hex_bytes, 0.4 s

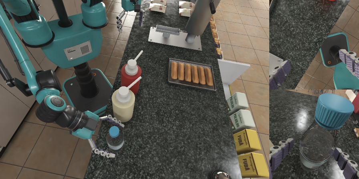R -25 567 135, 77 61 -20, -25 0 -97, 100. L 15 471 700, 3 100 -4, -85 0 -53, 116. Camera 669, 6 84 54, 100 -8 0

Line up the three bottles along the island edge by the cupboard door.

7777FB65B80080080023C801800800800800800000
